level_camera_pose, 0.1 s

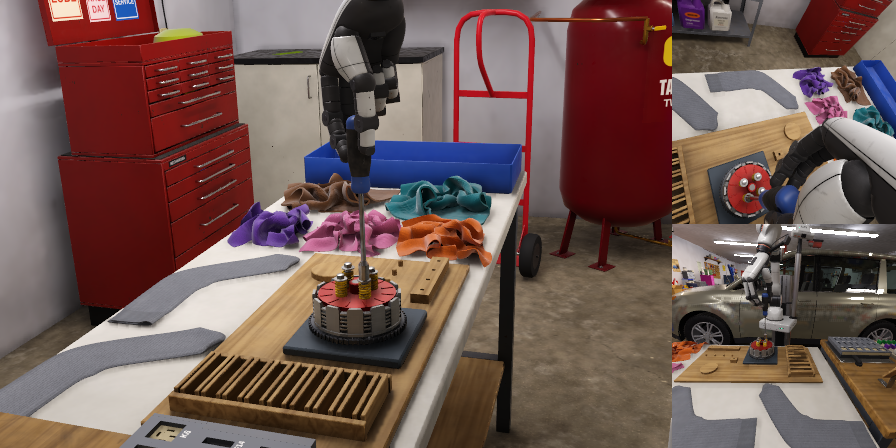R 22 202 980, 10 94 -32, -31 33 89, 26, tips 21 42 176, 34 90 178, 9 88 178, -15 60 80, -31 60 72. Base. Camera 506, -1 30 95, 100 4 0
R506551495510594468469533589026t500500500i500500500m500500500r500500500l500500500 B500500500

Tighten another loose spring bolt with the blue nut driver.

R506551495497594467511533594011t502518495i498490497m500492497l501500500
